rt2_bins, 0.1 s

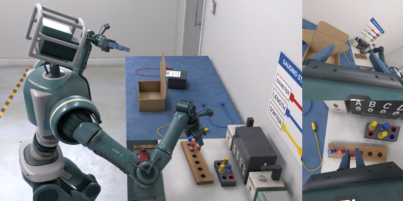R 545 -298 108, 40 2 -92, 4 -100 0, 16. L 425 288 325, 71 -68 -19, -57 -71 42, 110. Base. Camera -139 -1263 1003, 36 78 -51, 91 -41 2

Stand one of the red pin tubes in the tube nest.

0 134 112 132 128 128 123 254 128 128 128 128 128 128 0 128 128 128
